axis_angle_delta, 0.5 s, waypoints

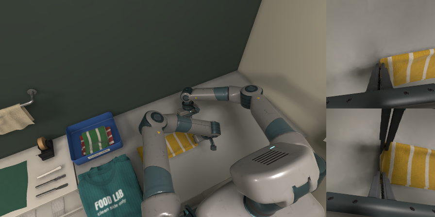R 607 -156 17, -30 6 -95, -1 100 7, 6. L 506 -158 17, 31 7 -95, 0 100 7, 5. Base. Camera 47 241 1119, 56 -23 -79, -42 -91 -4

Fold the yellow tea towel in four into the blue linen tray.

right position: 0.0 0.5 -0.3; rotation: 0.24 0.97 0.05 0.5; gripper: 0.0
left position: 0.0 0.5 -0.2; rotation: 0.34 0.93 0.13 0.1; gripper: 0.0
base: 0.0 0.0 0.0
